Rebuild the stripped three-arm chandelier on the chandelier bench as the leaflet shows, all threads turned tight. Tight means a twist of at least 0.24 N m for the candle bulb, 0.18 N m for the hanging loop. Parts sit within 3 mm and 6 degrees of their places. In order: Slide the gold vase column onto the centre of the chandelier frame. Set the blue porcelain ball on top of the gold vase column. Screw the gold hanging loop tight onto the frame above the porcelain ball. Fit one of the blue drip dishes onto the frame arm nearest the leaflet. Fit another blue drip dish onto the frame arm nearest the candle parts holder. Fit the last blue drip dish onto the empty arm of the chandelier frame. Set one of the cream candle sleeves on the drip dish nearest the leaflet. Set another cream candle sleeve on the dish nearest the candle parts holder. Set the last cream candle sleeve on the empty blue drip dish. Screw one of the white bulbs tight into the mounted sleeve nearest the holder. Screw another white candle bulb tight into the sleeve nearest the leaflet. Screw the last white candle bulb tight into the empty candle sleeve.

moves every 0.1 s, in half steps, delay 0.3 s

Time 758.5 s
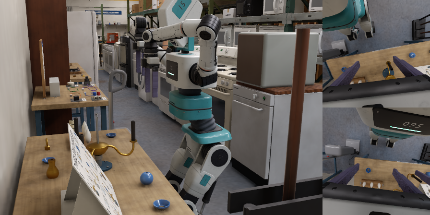C513 R472559715500600500527500404128e460505787 L488575646500600500527500404128e548498601

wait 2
L499498496500498500500
L500496490501494502500
L500492486501492504500
L499490478501490504500e524504495
L500486473501486504500e529504496
L500484468502482506500e534508493
L502482464505480507500e539512489
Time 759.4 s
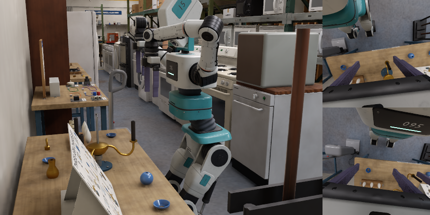C513 R472559715500600500527500404128e460505788 L488573644498600501532501405128e550499600

L504482460505478507500e542518487
L504482458506476508500e544522486
L508482455509474509500e547526486
L510484456509474509500e548532485
L510486456510474507500e546538485
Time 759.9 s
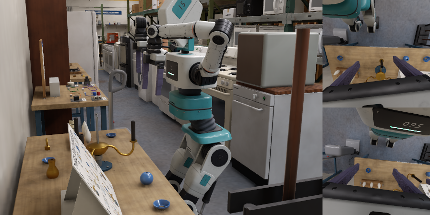C513 R472559715500600500527500404128e460505788 L488569634491600504549507413128e560503598

L511488457513474508500e543544484
L514492461515474507500e542550483
L514498465516476506500e536554482
L511502470519478506500e529558482
L507506475521480505500e521560481
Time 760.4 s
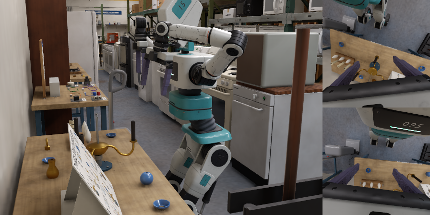C513 R472559715500600500527500404128e460506788 L491565622481597512568522430128e573513593

L504508482521484502500e511560480
L502512489521486502500e501566480
L495514496520490501500e491564480
L491516504520494498500e478562479
L488516511519496496500e469556480
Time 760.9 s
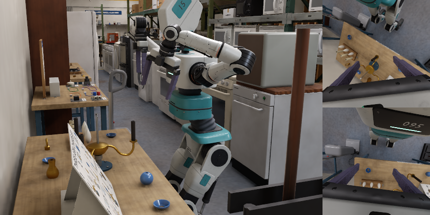C513 R472559715500600500527500404128e460505788 L493566615473592527578538450128e580531587

L483514517517500496500e462550481
L479512522514504495500
Re500500500 L477510526510506493500e440540484
L475506530505508494500e435532485
Re500500500 L473502534501510492500e431516490
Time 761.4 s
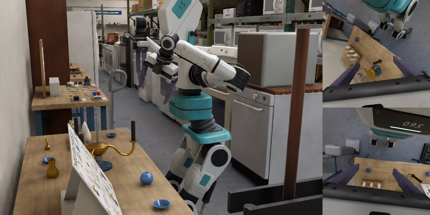C513 R472559715500600500527500404128e460505788 L490570618474586543581544461128e574547582

L476502535499510491500e431506493
Re500500500 L476498532494510492500e434496498
Re500500500 L479496529491508491500e437484501
Re501500502 L481494528487508492500e439476504
L481494526484508492500e441468507
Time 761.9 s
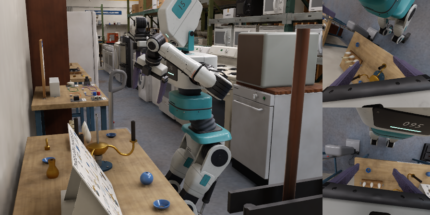C513 R472559715500600500527500404128e461505788 L483571626484587547580539455128e556554578

L485490520483506493500e450464509
L486488515481504494500e452462512
L486490512481502494500e460458513
L490488510479502495500e466458514
L492486506480500497500e470458516
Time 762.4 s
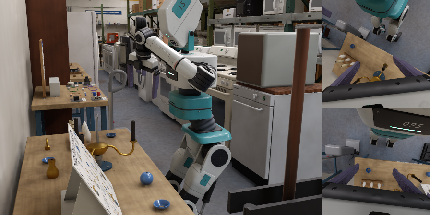C513 R472559715500600500527500404128e461505788 L478569633495594534580525445128e539547580

L492488503480500497500e474462516
L493488500480498497500e482460516
L494488499482498498500e486464515
L496488498483498500500e488470514
L497490495486498500500e494472512
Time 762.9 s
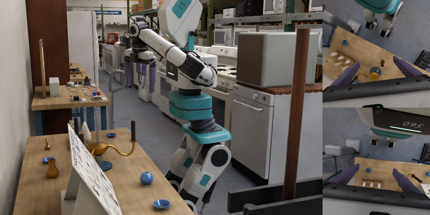C513 R472559715500600500527500404128e461505788 L475566635500599516580510441128e529535584

L498490497490498500500e495476511
L499492498493498500500e496484508
L499494498494498499500e496490505
hold
hold
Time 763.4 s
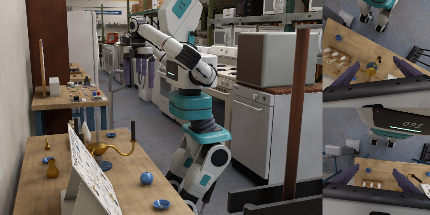C513 R472559715500600500527500404128e461505788 L474562634500600502581501442128e526527588

hold
R500494500 L500494500
R500482500e499484498 L500482500e500480500
R500466500e499466498 L500466500e500462500
R500454500e500456500 L500454500498500501500e500456500
R500448500e502456499 L500448500e498454501
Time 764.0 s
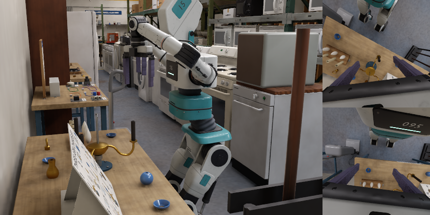C513 R472558715500600500527500404128e461505788 L474561634500600500582500443128e526525589

R500454500e502458499 L500454500e498456501
R500460500e500460500 L500460500e500460500
R500464500e500460500 L500464500e502462499
R500474500e498464501 L500474500e502466496
R500488500 L500490500e502484496
